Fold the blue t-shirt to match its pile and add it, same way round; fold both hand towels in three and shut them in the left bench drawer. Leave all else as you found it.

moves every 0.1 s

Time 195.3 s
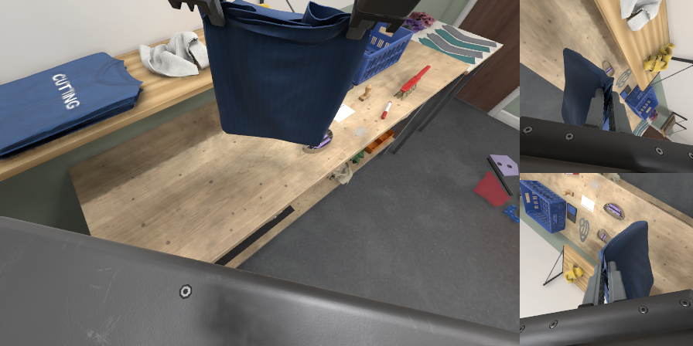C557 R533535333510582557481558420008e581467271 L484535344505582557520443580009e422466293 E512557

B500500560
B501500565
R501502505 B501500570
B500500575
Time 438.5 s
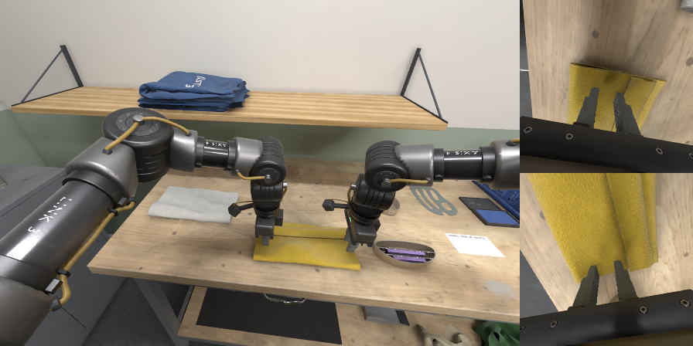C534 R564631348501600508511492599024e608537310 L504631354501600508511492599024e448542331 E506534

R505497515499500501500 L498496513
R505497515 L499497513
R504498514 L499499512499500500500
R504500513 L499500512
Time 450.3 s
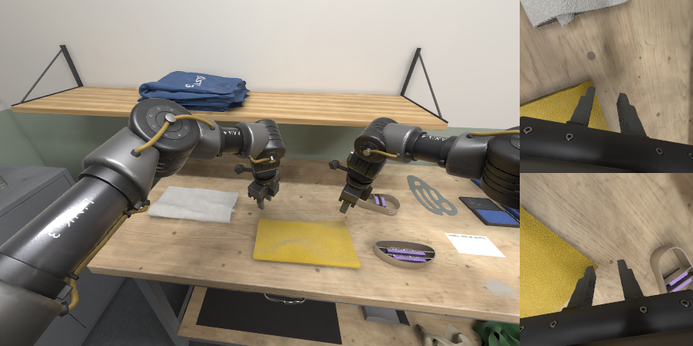C534 R571625382503597523561480577034e599542315 L503625386503597523561480577034e459537328 E506534

R499500496500519504500 L498500497500519504500e497499501
R498501496499519505500 L498500496500519504500
R498502496499519505500 L498501496500519504500
R499502496499519506500 L498502497500519503500
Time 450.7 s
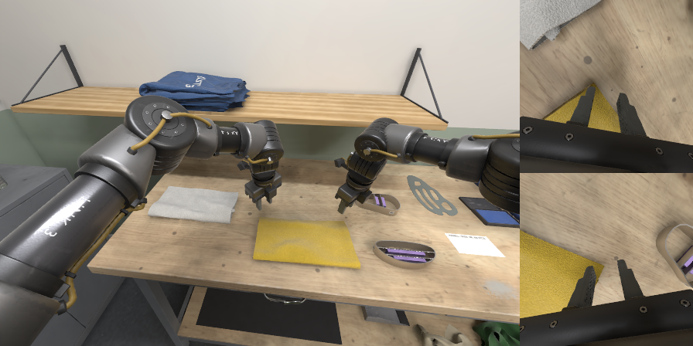C534 R570626380502598522581485557034e600544315 L502626384503597522581485557034e458536328 E506534

R499502496499519506500e503502499 L499503497499519502500
R499503496499519506500 L499503496499519501500e492500502
R498504496498519506500 L499504495500519501500e490503503
R498505496498519506500 L499505496500519501500e492504503
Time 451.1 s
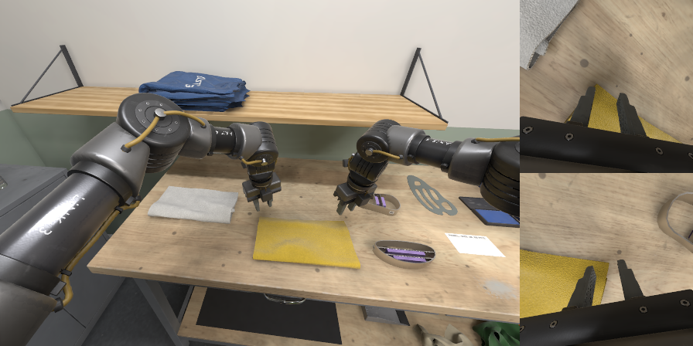C534 R570627379499598520594494532034e601545315 L502627383507598520594487532034e455536329 E506534

R498506496499518506500 L499505496500518502500
R499506496499519506500 L499505496500518502500
R500506495499519506500 L500506496500519502500
R499506496499518506500 L499506496500519502500e494505502
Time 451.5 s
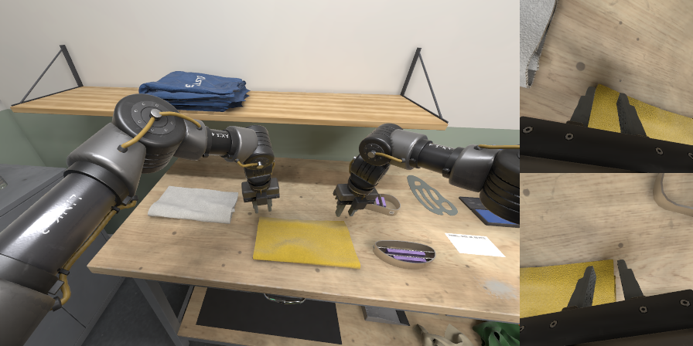C534 R569629377496598519600503505034e603549314 L502629381509598518599490506034e453536330 E506534

R498505497499514505500 L499505496500515501500e495507503
R498504498499511504500 L499504497499511501500
R499502498 L499503499
R500500499500502501500 L500501499500502500500
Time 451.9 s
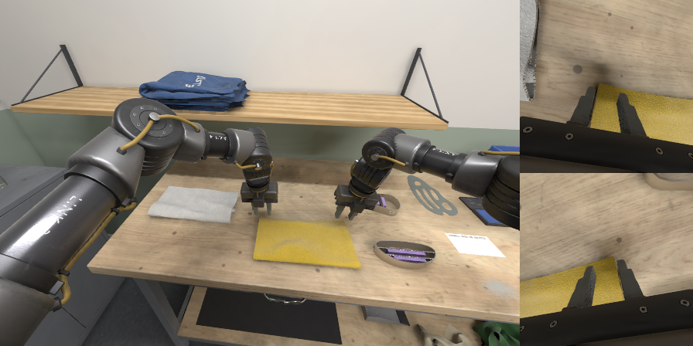C534 R569631376494598518599508489034e605551313 L501631380510598516599492489034e452538330 E506534

hold
hold
R500502500 L499502501
R500505499 L500505501
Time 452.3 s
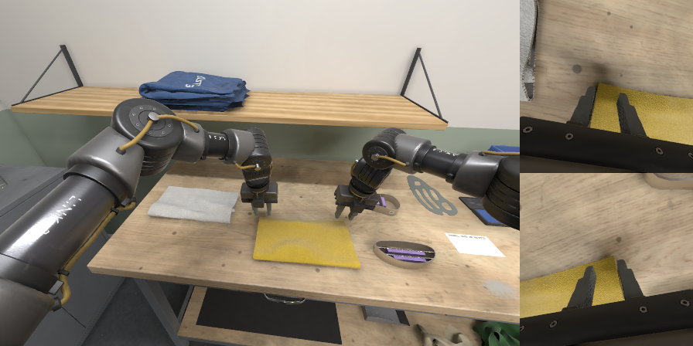C534 R569631376493598518599509489034e605551313 L501632380510598516599491489034e452538330 E506534

R501509499 L500508500
R501511499 L500510500
R501512498 L500511501
R500512498 L500511501
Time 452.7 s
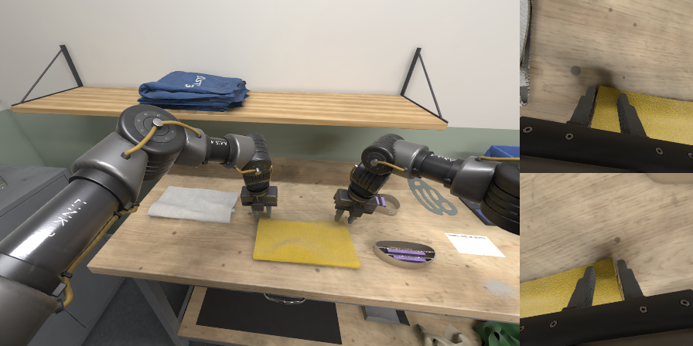C534 R569636376493598518599509489034e606554313 L501636380510598516599491489034e452541331 E506534

R499510499 L500509501e500512502
R500507500 L500507500e498511502
R500503500
hold
